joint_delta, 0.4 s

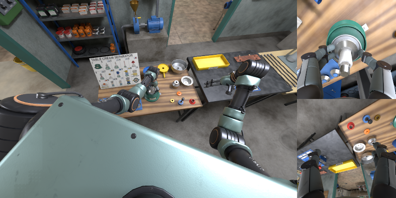R joints 30 5 92 7 -106 -94, 607 -263 334, 27 3 -96, -9 100 0, 126, tips 0 -75 146, 12 74 147, -12 74 147. L joints 33 -7 45 -7 -79 85, 576 171 104, 0 2 -100, -17 -98 -2, 57, tips 0 38 145, 12 -36 147, -12 -37 146. Torso joints 890. Base. Camera 113 22 872, 42 17 -89, 37 -93 0

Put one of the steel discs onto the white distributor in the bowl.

R500500500500500500500m500500500 L494499521499484498509t500503500i500495500m500494500 B500500500
